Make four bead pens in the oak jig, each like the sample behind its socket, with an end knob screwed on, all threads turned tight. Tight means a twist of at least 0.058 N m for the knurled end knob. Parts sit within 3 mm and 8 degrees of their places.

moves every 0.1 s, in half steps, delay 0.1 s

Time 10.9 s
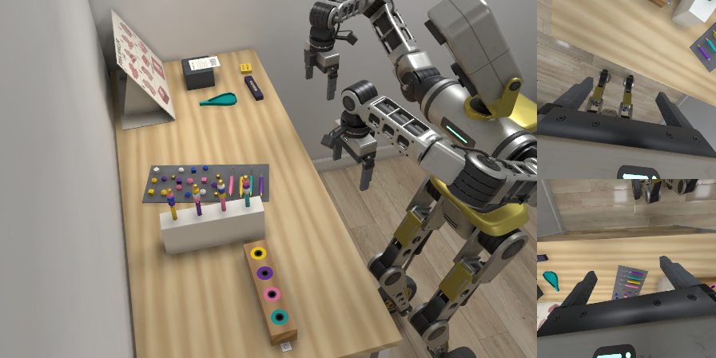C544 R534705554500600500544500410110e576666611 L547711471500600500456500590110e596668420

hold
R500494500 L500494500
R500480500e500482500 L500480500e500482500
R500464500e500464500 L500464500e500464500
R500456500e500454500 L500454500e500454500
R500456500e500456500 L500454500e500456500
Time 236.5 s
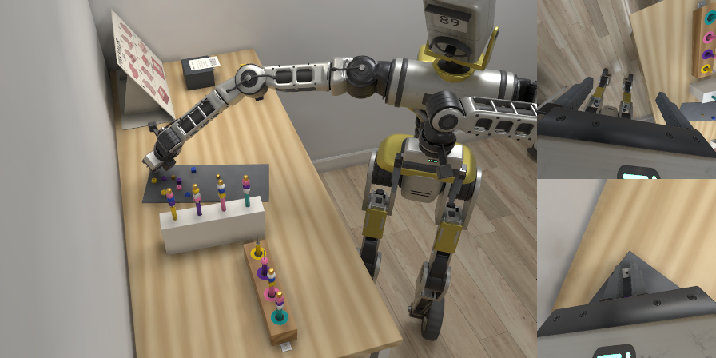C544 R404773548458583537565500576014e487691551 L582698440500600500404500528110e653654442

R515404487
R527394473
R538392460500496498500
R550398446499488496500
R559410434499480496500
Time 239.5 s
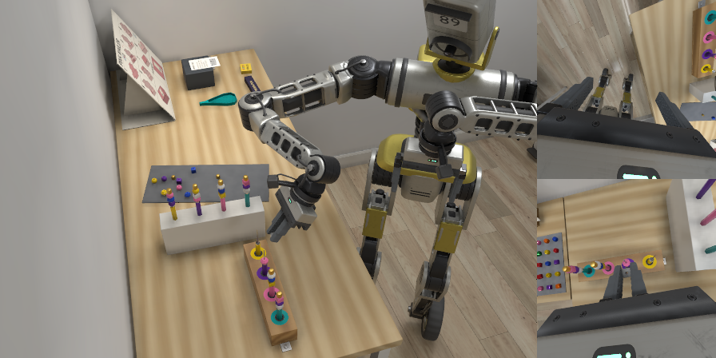C544 R500736442447583482467500594014e491695514 L582698440500600500404500528110e653654442

hold
R482502490
R468506480
R469510483
R478514487
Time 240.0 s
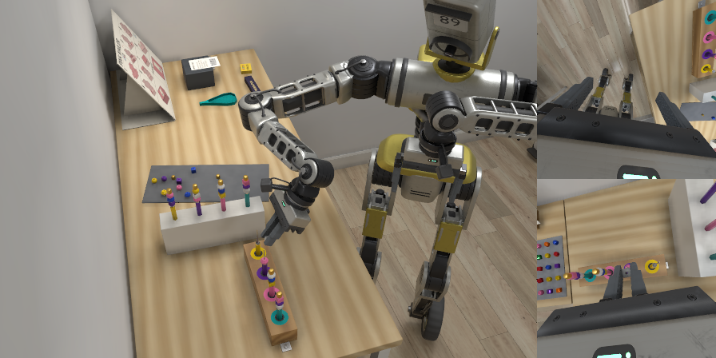C544 R495737439448583482467500595014e491695514 L582698440500600500404500528110e653654442

R487512493
R497510497
R500514500
R500520500
R500518500
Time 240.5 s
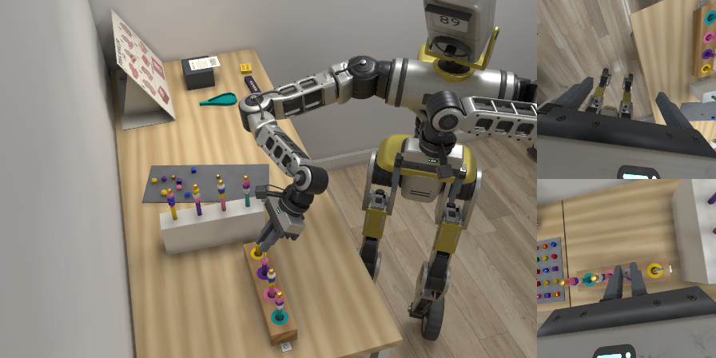C544 R493741438447583482467500594014e491697514 L582698440500600500404500528110e653654442

R500516500
R500520500
R500528500
R500532498
R500530500
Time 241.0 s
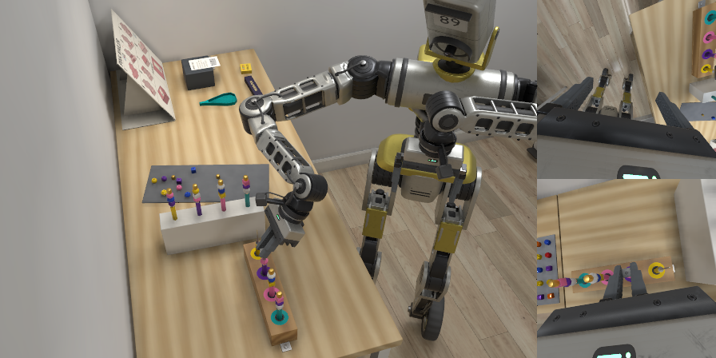C544 R493747438447583482467500594014e491698514 L582698440500600500404500528110e653654442

R500522500
R500512500
R500506500
hold
hold
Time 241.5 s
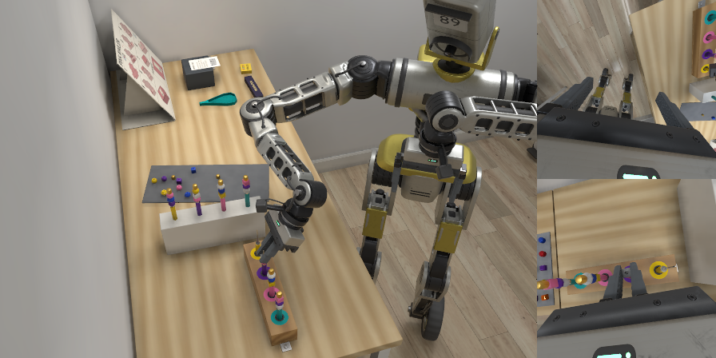C544 R493751438447583481467500594014e491700514 L582698440500600500404500528110e653654442

R500500500500500500510
hold
hold
hold
R500496500
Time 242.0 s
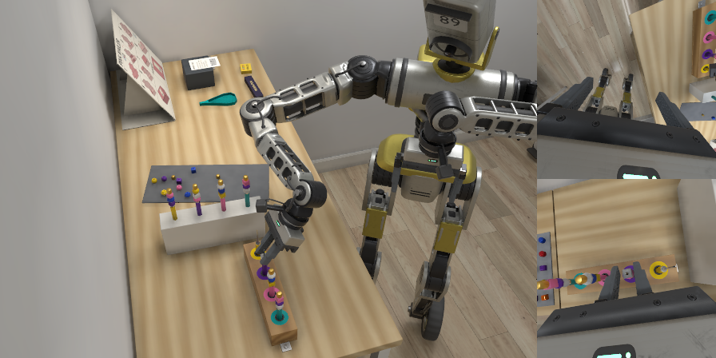C544 R493751438447583481467500594024e491700514 L582698440500600500404500528110e653654442

R500478500
R500456500
R496428501e493466503
R488408506e493460504
R468402523
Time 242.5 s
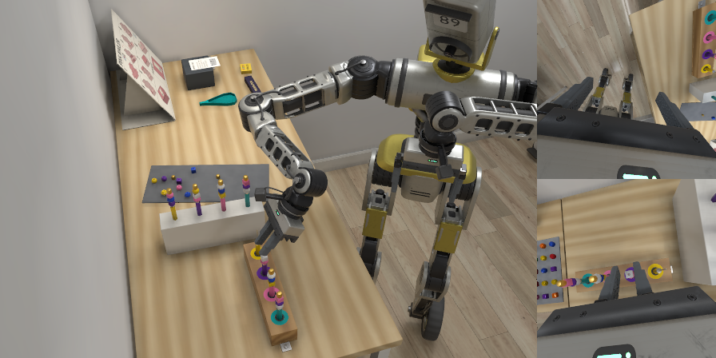C544 R492736439447583481467500594024e490694515 L582698440500600500404500527110e653654442

R445408543
R424424560
R414442570
R409460575
R408472579500502500500
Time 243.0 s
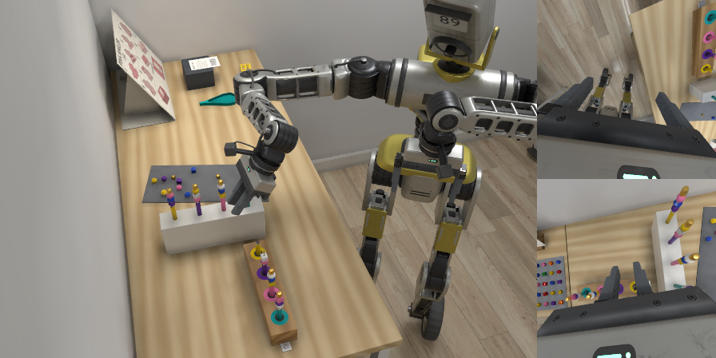C544 R475718453447583481467500594024e487688529 L582698440500600500404500528110e653654442

R408482585500506498500
R411490590499510496500
R413498593499514494500
R414504595500518492500
R416512597500520492500
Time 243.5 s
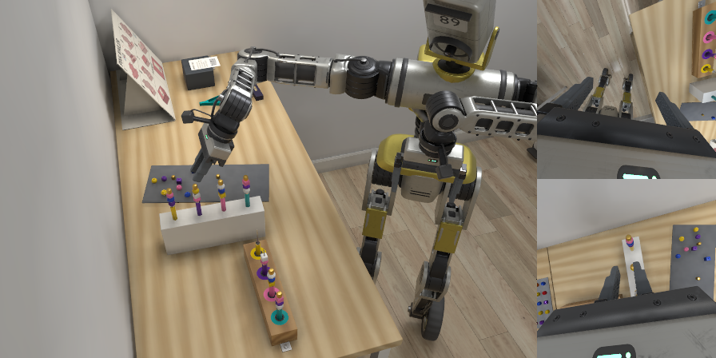C544 R450715477449585486475502597024e488685553 L582698440500600500404500528110e653654442

R418518598500520492500
R422526597500522492500
R423532595500524492500e512500536
R424540595499524494500e509504525
R427546594499524494500
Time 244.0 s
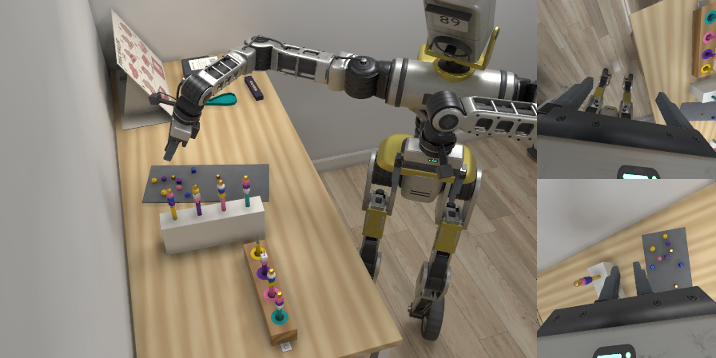C544 R426723506455589496498504600024e492684567 L582698440500600500404500528110e653654442

R430556590501524494500
R433566585501524494500
R439578578501524494500
R446590572501522494500
R456602557501520494500
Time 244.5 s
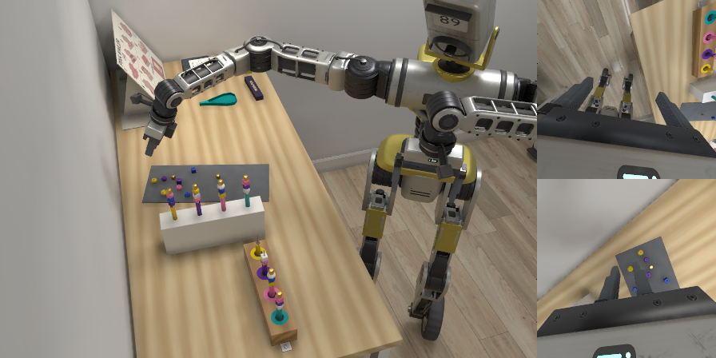C544 R410740527461592505519502598024e492684566 L582698440500600500404500528110e653654442

R465608543503518497500
R480602524502514499500
R491586510502510499500
R497560503500506500500
R500538500
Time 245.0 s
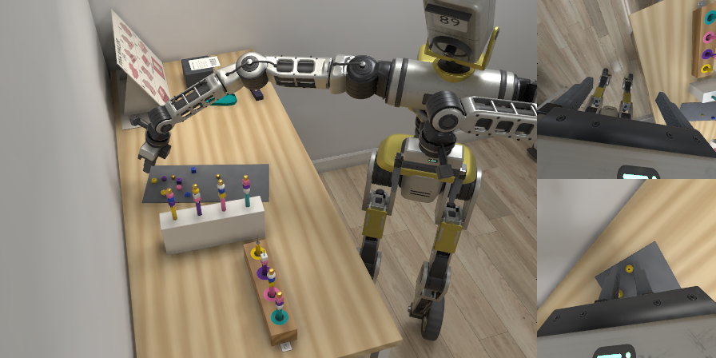C544 R404767536464593512532500595024e487690552 L582698440500600500404500528110e653654442

R500520500
hold
hold
hold
hold
R502514499502502499500
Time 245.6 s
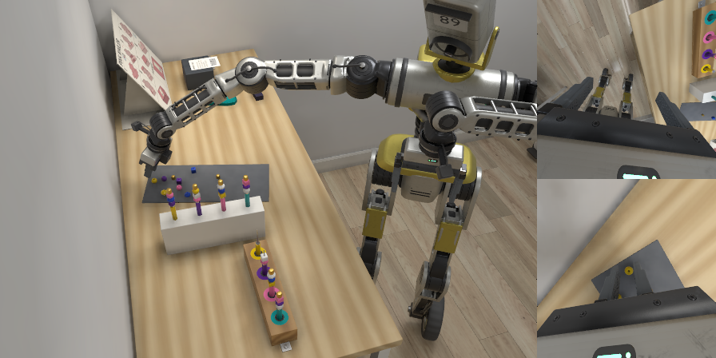C544 R404769536464593511532501595024e487691550 L582698440500600500404500528110e653654442

R505528497
R502534499
R500530500
R500522500
R500514500
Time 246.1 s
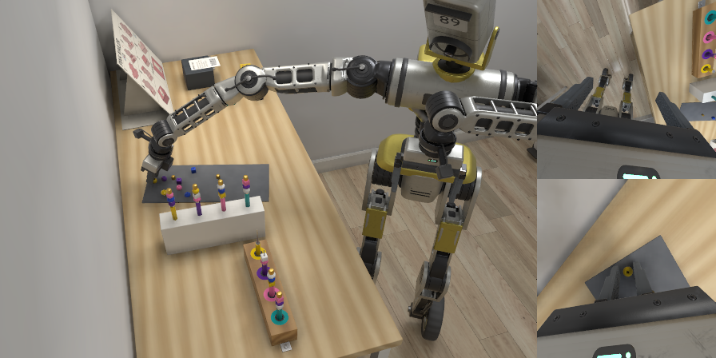C544 R404777536465593513533499594024e487695546 L582698440500600500404500528110e653654442

R500508500
hold
hold
hold
R500498500500500500487
hold
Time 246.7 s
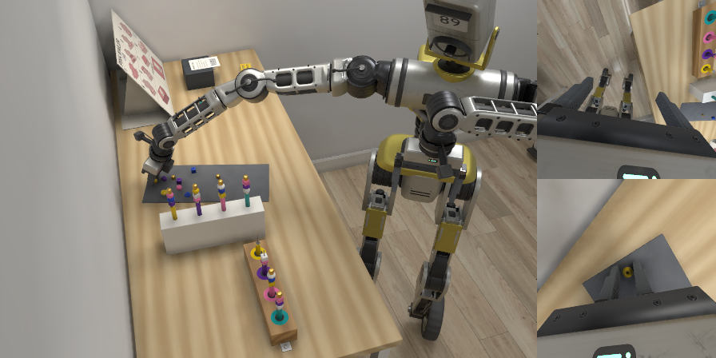C544 R404778536465593513533499594017e487696545 L582698440500600500404500528110e653654442

R500500500
hold
R500490500
R500468500
R502442499
R507418496
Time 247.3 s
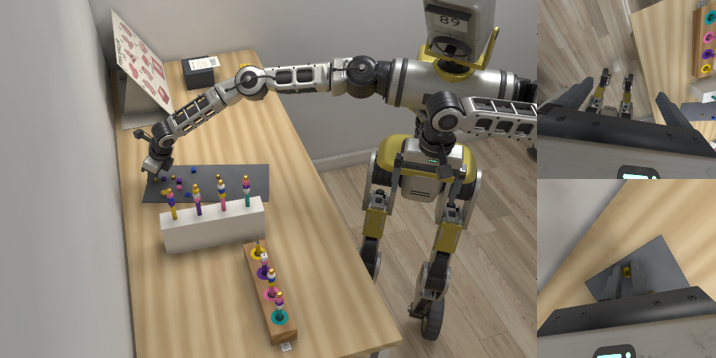C544 R404773536465593513533499594017e487692550 L582698440500600500404500528110e653654442

R515402487
R526390475
R540390462
R552396453e511490540
R563408443500498498500e506500526
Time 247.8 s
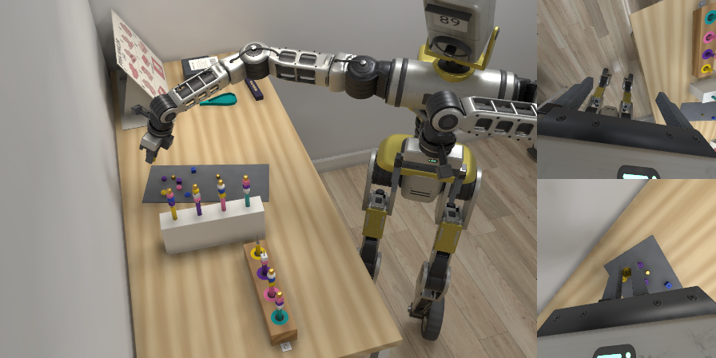C544 R410748530464593513533500594017e490685562 L582698440500600500404500528110e653654442

R569418432499496498500
R575430423499490496500
R583442419501480494500
R587450416501474494500
R590458412499470494500
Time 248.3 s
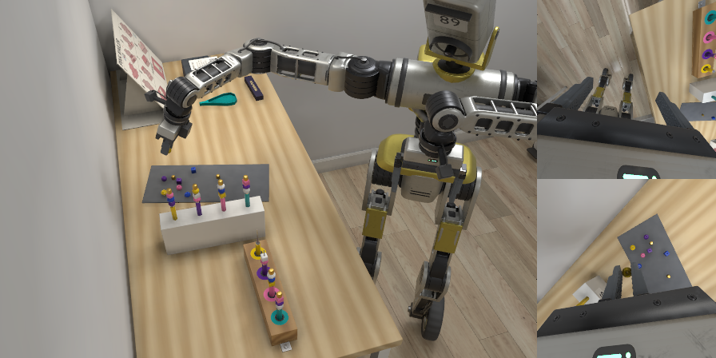C544 R429726512465593510525500597017e491685565 L582698440500600500404500528110e653654442

R591468408499466496500
R592476406499462496500
R594480407499460496500
R594486407499460496500
R593494409500462498500
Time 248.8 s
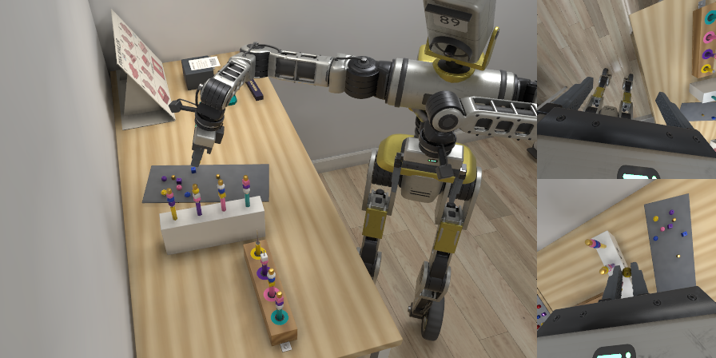C544 R456717486466594496490500599017e488685554 L582698440500600500404500528110e653654442

R593502409500462500500
R593508409498462501500
R593516409498464501500e496500436 Le500500500
R588530412498466501500
R585544415497468503500
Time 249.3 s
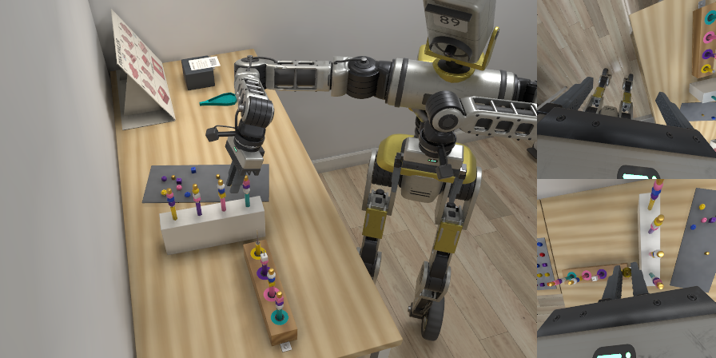C544 R481719461469594485456500590017e486685536 L582698440500600500404500528110e653654442

R572558430498472501500
R548564452498480501500
R527558473498486501500
R511546490
R502528499500498500500
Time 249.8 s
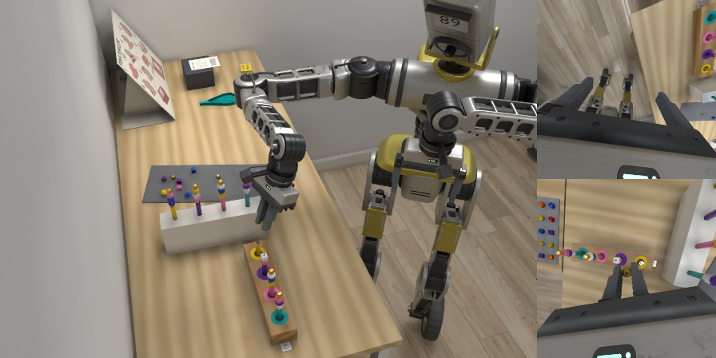C544 R495734447471593477439500579017e487690527 L582698440500600500404500528110e653654442

hold
hold
hold
hold
R497504479
R495508458
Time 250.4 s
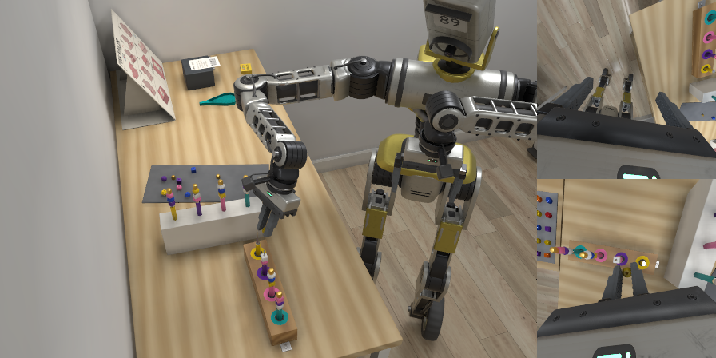C544 R495736446471593477439500579017e487691526 L582698440500600500404500528110e653654442

R495512458
R497512469
R497512485
R499510496
R500516500
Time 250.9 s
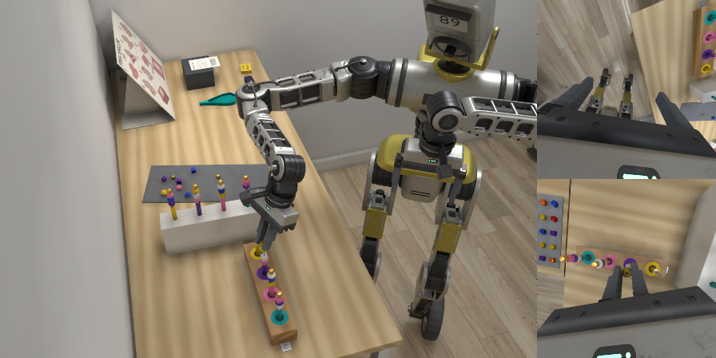C544 R494739438471593477439500579017e489692520 L582698440500600500404500528110e653654442

R500520500
R500518500
R500514500
R500520500
R500524500
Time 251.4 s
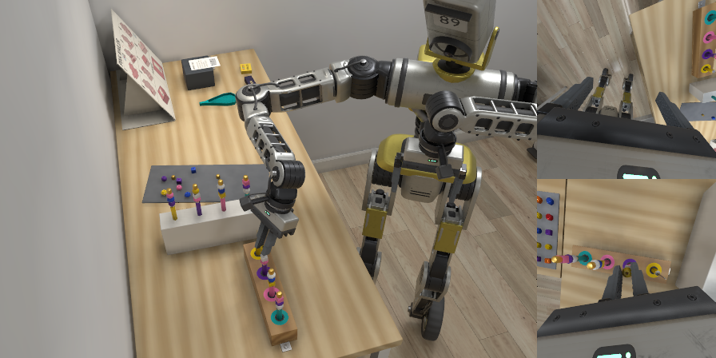C544 R494743438471593477439500579017e489693520 L582698440500600500404500528110e653654442

R500520500
R500512500
R500506500
hold
hold
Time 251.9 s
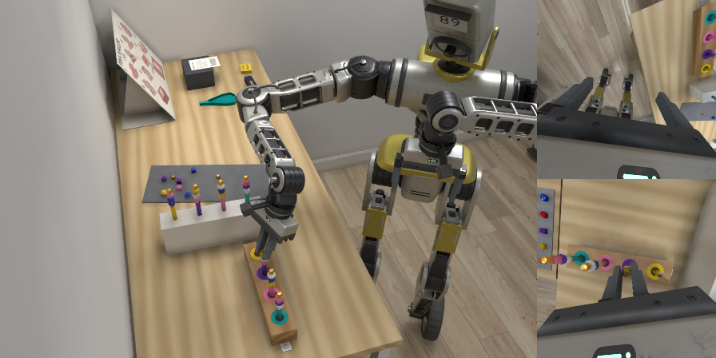C544 R494748438471593477439500579017e489695520 L582698440500600500404500528110e653654442

R500502500500500500510
R500502500500500500506
hold
hold
R500488500
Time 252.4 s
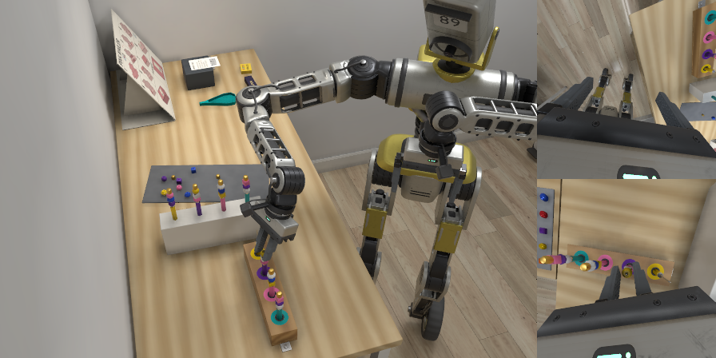C544 R494748438471593477439500579023e489695520 L582698440500600500404500528110e653654442

R500468500
R507444506500502500500e498478500
R521424515500506498500e498472501
R522414538499510494500e494470519
R512414564500514492500
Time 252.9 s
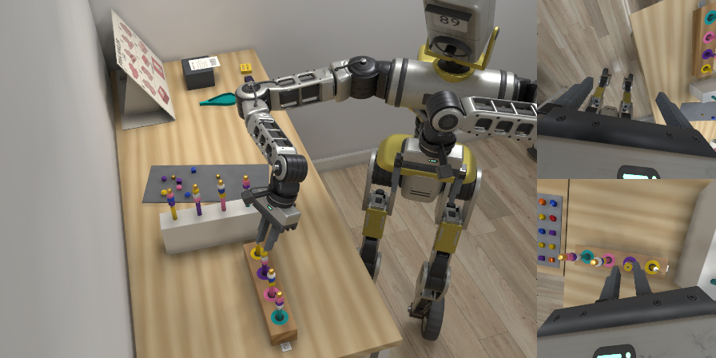C544 R496737439471593477440501580023e488691520 L582698440500600500404500528110e653654442

R492424588500516490500
R475438601500518490500
R459456607500520490500
R448470609500520490500
R442480610501522488500
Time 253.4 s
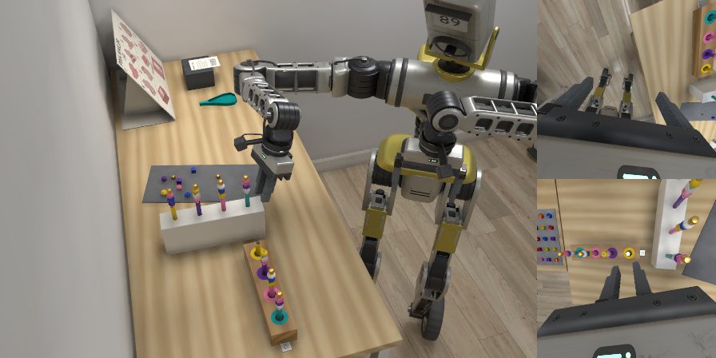C544 R491717466476595481456506589023e487685546 L582698440500600500404500528110e653654442

R438490607501522488500
R435500604503524488500
R431508603503524488500
R429514601503524488500e533504579
R427520600502524490500e533504563
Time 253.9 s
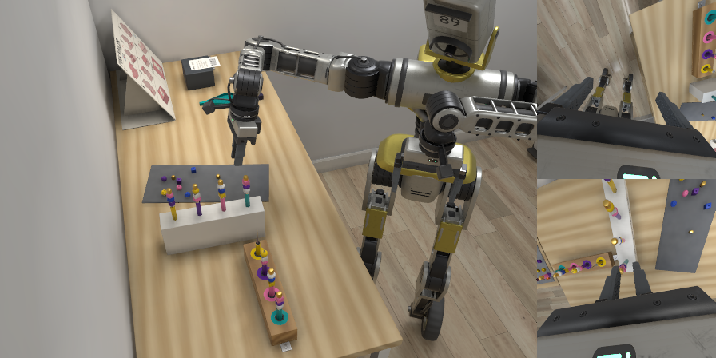C544 R475716492483597486474509596023e493684568 L582698440500600500404500528110e653654442

R424528595502526490500e529506552
R423536591504526491500
R424542587504524491500
R423548583504524491500
R423556576504524493500
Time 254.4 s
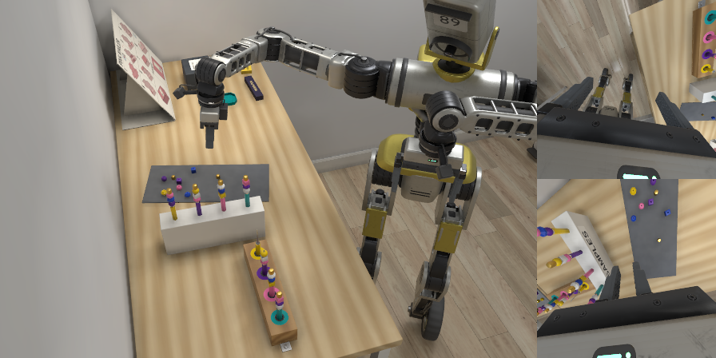C544 R453726520491599492501508600023e500684582 L582698440500600500404500528110e653654442

R423566568504522493500
R422574560504522493500
R425584550505520495500
R428592537505518495500
R433600523505518495500
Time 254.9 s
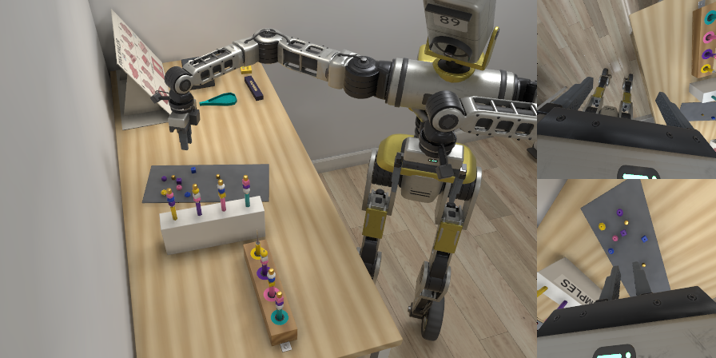C544 R433746537497600497521504598023e495685574 L582698440500600500404500528110e653654442

R442598511503516497500
R454584502502512499500
R468562497502508500500
R482544496
R495526497501500502500
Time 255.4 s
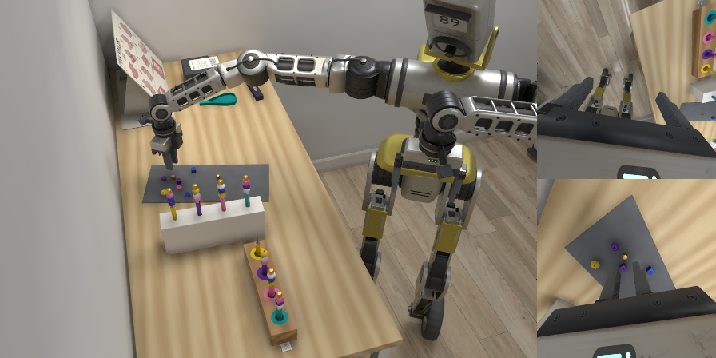C544 R420768540500600499533501595023e487690552 L582698440500600500404500528110e653654442

R499512498
hold
hold
hold
hold
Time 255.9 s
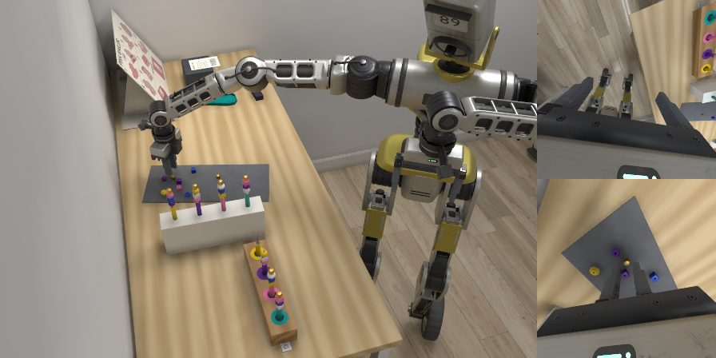C544 R420770539500600500532500595023e487691551 L582698440500600500404500528110e653654442

R500512500
R502526500
R500532498
R500530500
R500524500
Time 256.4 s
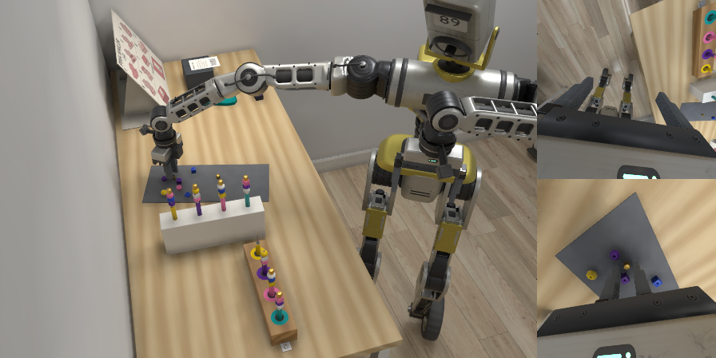C544 R420776539500600500532500595023e487694547 L582698440500600500404500528110e653654442

R500516500
hold
R500502500
hold
hold
R500500500500500500486
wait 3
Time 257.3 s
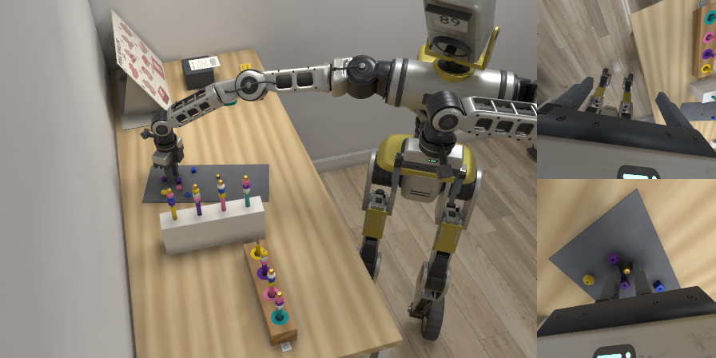C544 R420779539500600500532500595023e487696546 L582698440500600500404500528110e653654442

hold
hold
R500496500
R500478500
R500456500500500498496
